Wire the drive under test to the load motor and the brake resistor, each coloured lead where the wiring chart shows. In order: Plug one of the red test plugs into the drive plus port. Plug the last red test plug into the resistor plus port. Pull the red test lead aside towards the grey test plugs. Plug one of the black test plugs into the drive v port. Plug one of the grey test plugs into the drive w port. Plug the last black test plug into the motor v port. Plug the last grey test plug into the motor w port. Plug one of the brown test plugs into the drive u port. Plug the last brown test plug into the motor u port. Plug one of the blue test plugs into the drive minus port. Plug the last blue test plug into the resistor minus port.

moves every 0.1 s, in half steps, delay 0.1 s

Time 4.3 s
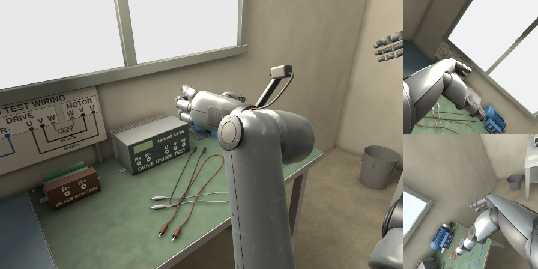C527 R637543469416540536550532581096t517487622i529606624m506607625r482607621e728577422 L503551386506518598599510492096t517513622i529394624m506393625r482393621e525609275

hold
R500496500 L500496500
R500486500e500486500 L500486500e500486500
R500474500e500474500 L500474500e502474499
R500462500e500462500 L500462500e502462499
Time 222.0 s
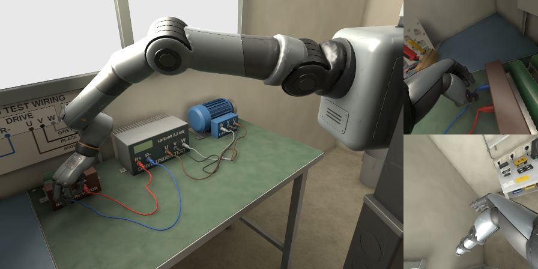C527 R671505511438540568578532553096t517487622i529606623m506607625r482607621e735539431 L402627405486599508554501584028t517475624i526430625m506431624r487460567e484522393

L560452506495526521500t500515500i501486500m500486500
L577450519493536526500
R504500499 L589444540491546527500e543430461
L595442555489552523500m500498500e546438462
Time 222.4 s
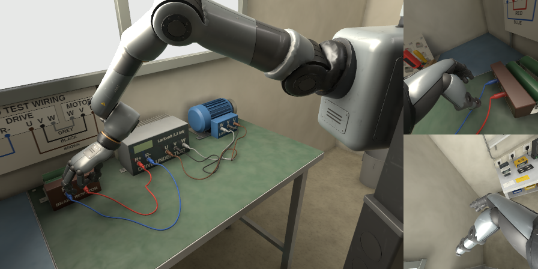C527 R671505511438540567578532553096t517487622i529606623m506607625r482607621e735539432 L417616409471595509572516567056t517489624i527417625m506417624r487460567e492506385

L595442563489556517500e545444466
L595444568487558511500e547448470
L589448570488556507500
L584452567489552504500
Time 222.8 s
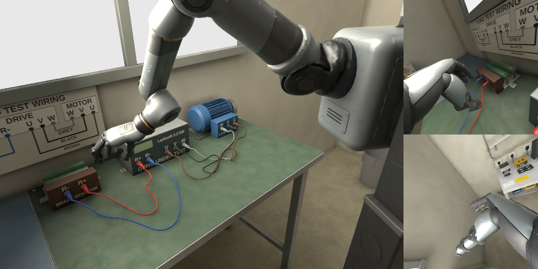C527 R671505511438540567578532553096t517487622i529606623m506607625r482607621e735540432 L437603423466593515591528531057t517490624i527417625m506416624r487460567e502495378

L574458562491544505500
L562466554493536505500
L542476538495524504500
L523486523496512501500
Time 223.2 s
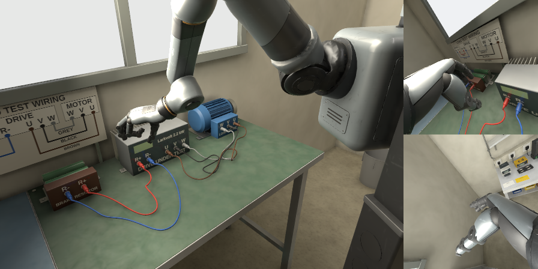C527 R671505511438540567578532553096t517487622i529606623m506607625r482607621e735540431 L451595435467593518594533503057t517490624i527417625m506416624r487460567e508490375

L510494511
L503498503500502500500
L500500500
hold
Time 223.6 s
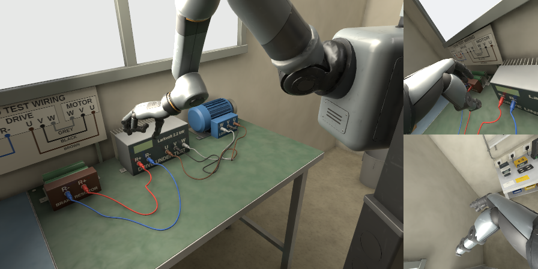C527 R671505511438540567578532554096t517487622i529606623m506607625r482607621e735540431 L451594436467593518594533502057t517490624i527417625m506416624r487460567e509490375

hold
hold
hold
hold
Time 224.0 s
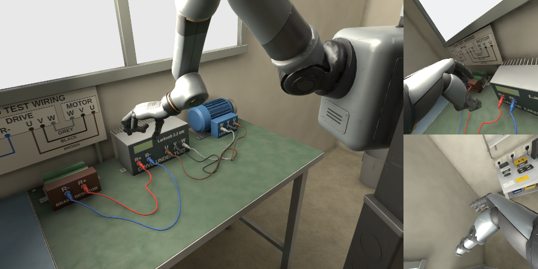C527 R671505511438540567578532554096t517487622i529606623m506607625r482607621e735540431 L451595436467593518594533502057t517490624i527417625m506416624r487460567e509490375

hold
hold
hold
hold
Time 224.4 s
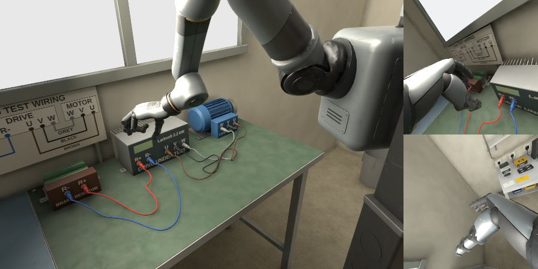C527 R671505511438540567578532554096t517487622i529606623m506607625r482607621e735540431 L451595436467593518594533502057t517490624i527417625m506416624r487460567e509490375

done
